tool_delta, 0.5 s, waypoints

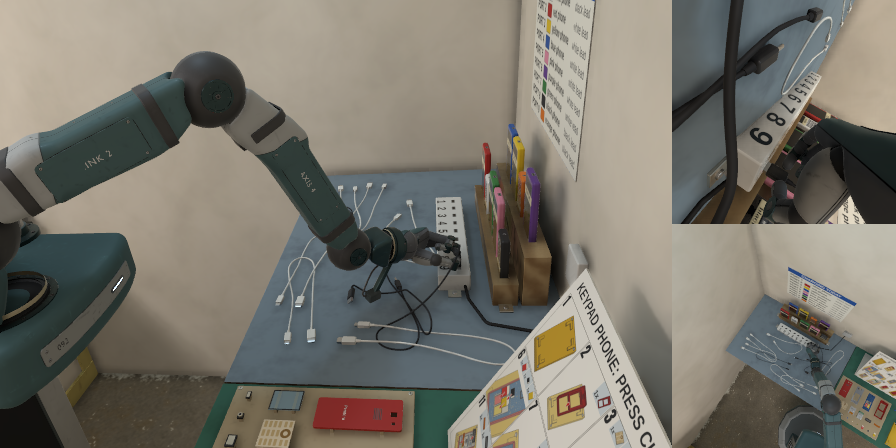R 181 547 866, 93 31 -20, 19 5 98, 9, tips 17 30 107, 18 64 108, 6 44 69. Base. Camera 606, -5 46 89, 99 11 0

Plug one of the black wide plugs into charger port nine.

R487499498500500500499t500500500i500499500m500499505 B500500500
